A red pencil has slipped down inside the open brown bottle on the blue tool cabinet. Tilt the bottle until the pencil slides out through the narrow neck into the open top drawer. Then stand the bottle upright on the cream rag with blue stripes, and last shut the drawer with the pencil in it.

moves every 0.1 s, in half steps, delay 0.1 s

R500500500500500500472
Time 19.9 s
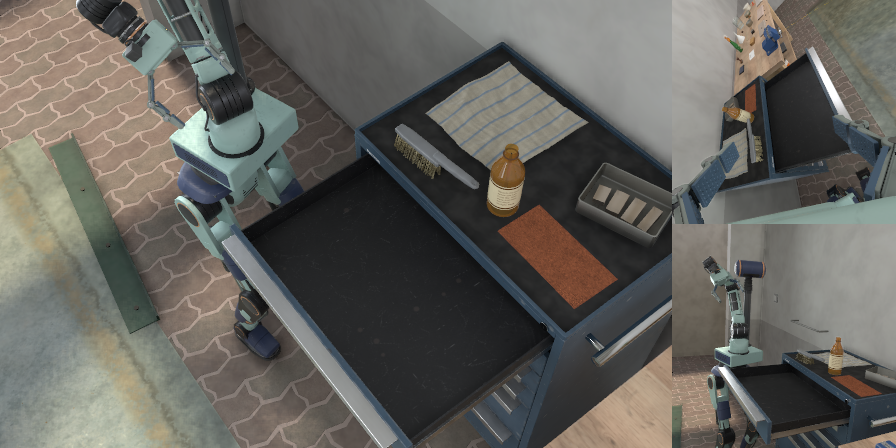C555 R413791536567565463428544446138e375781644

R504502500500498500500
R511504500498494501500
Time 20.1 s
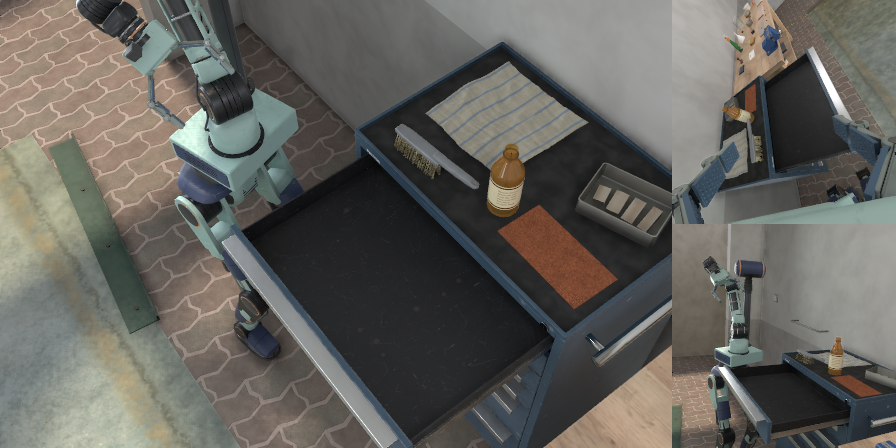C555 R414791536567565463428544446136e375781644

R523510498494488501500
R537516499490480502500
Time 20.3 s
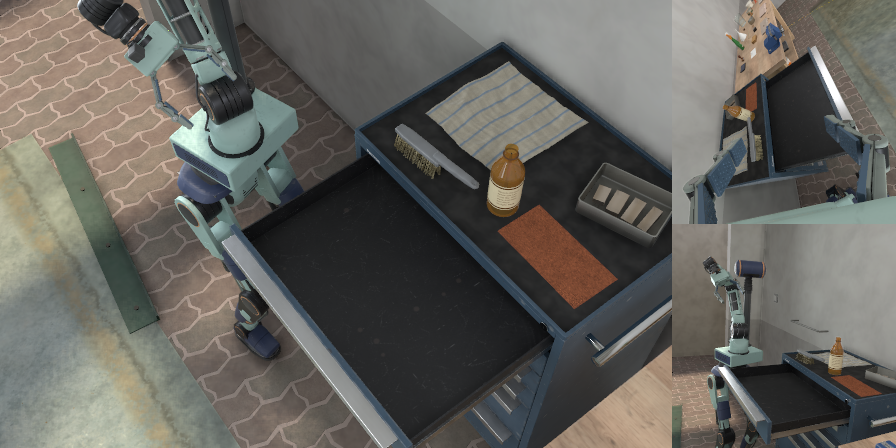C555 R415791536568564464429543443114e374781643

R548520498487474501500
R557524496487470501500
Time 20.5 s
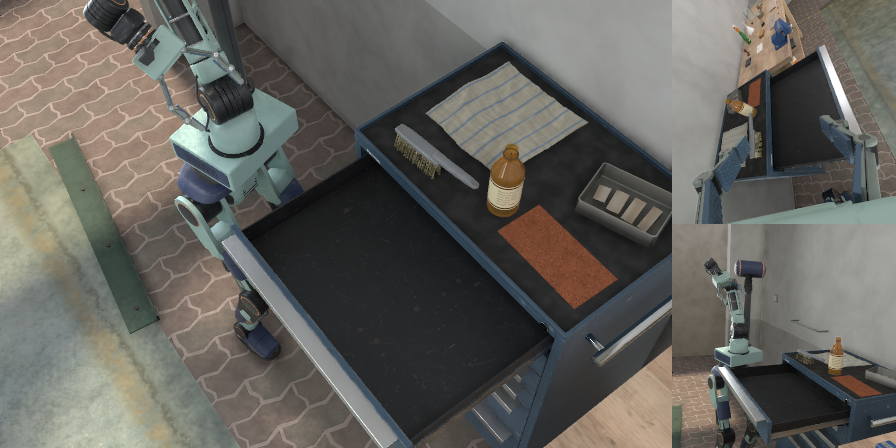C555 R420793536570564468434540436110e373781642

R564526496485468500500
R568528496485468500500
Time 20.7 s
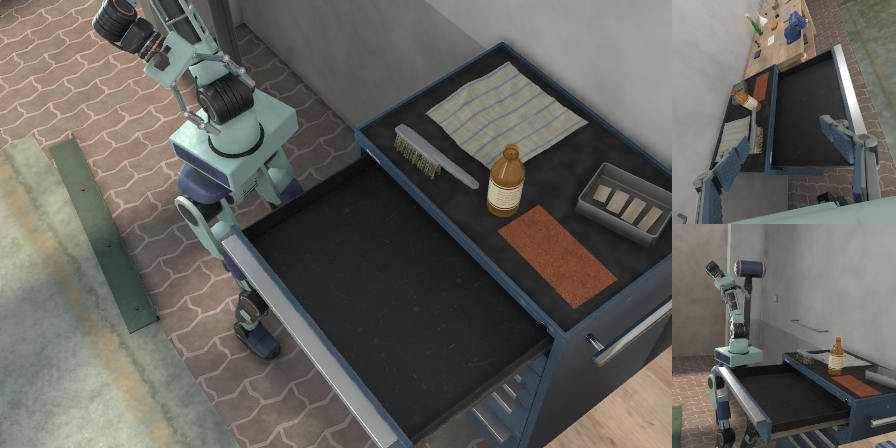C555 R425795536573563472440537429110e371781640

R572530499485468500500e474496461
R573532496484468498500
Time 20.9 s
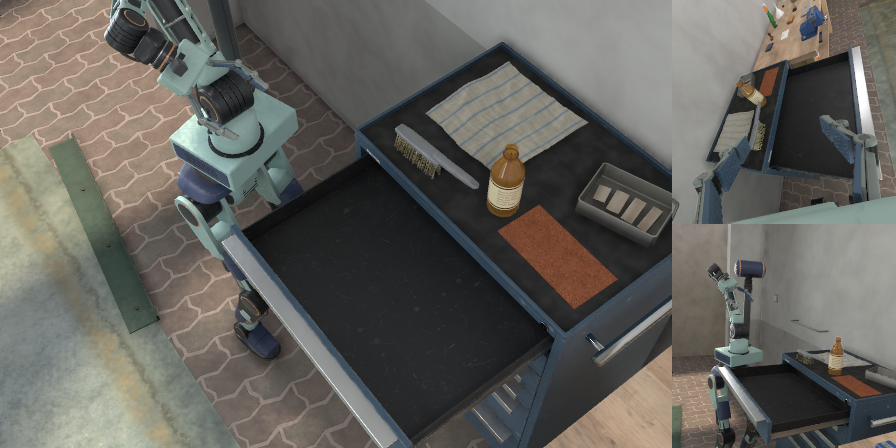C555 R434799535576561479452531418110e368780636

R575534495483468497500
R582536496483468497500
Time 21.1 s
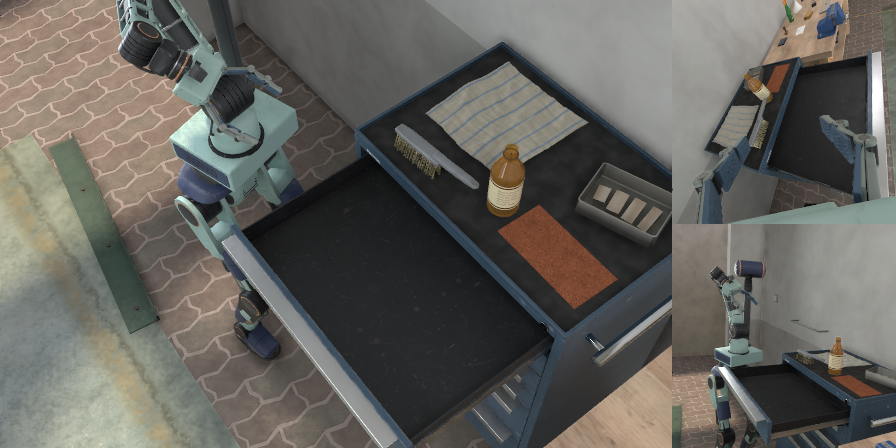C555 R442803535579559485463526411110e366779631

R588536496484470498500
R590538495485470496500
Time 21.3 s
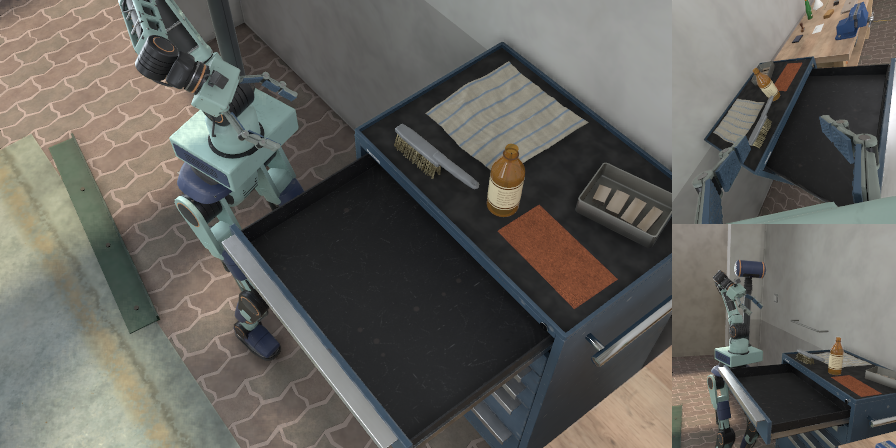C555 R452807534581558491475521406110e365778625

R592540494485470496500
R592538494487474495500
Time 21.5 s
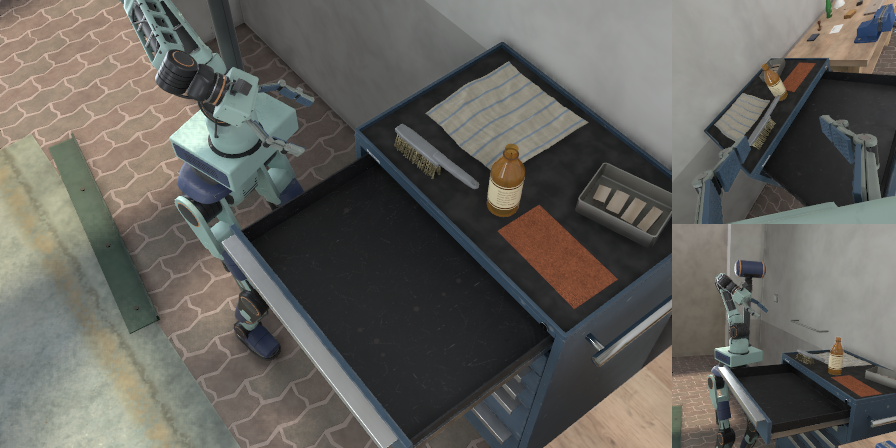C555 R462811534582557497486516402110e366775618

R596540494487476495500e539476430
R596540494489478496500
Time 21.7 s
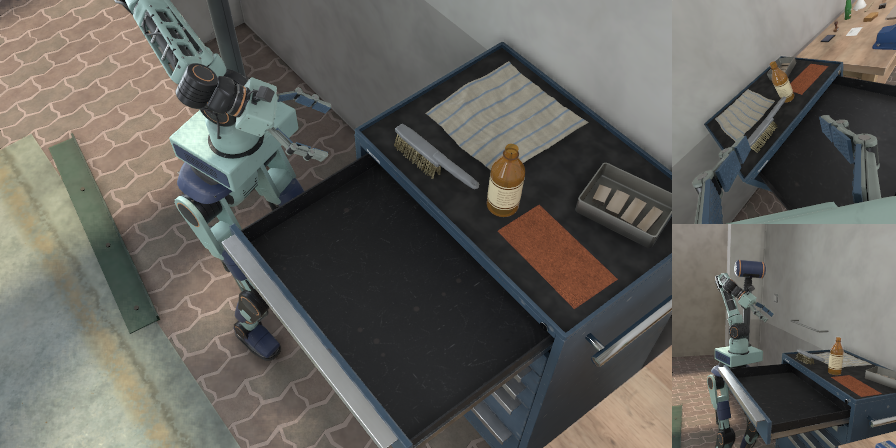C555 R470815533583556502494512401110e370772610

R595540492491482495500
R595540492491484495500
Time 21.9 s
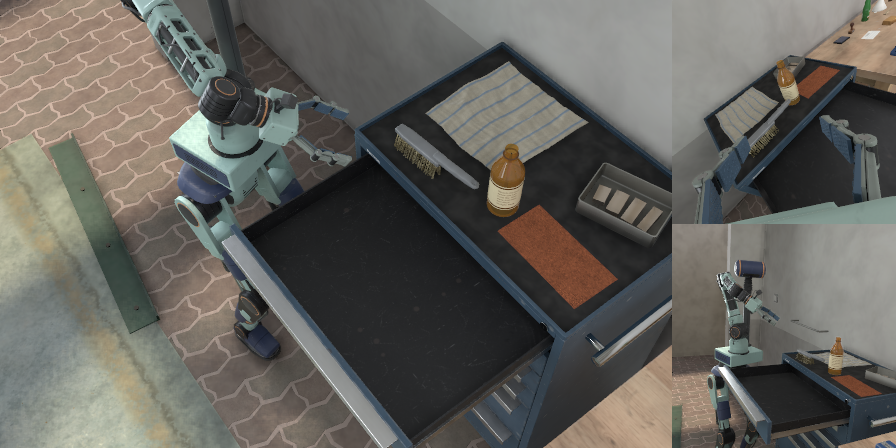C555 R483820533583555508506507400110e376769602

R598540493491486495500
R598540493494488496500
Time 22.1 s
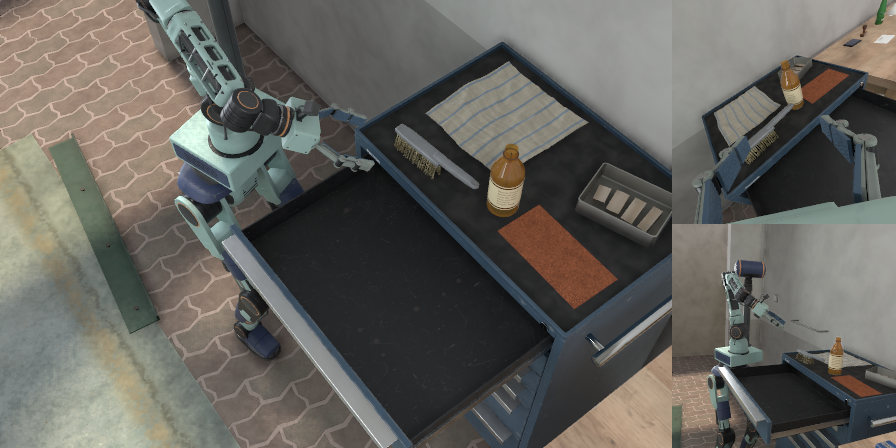C555 R493825532583554512512503401110e386766597

R598542493494490496500
R597542492494494496500
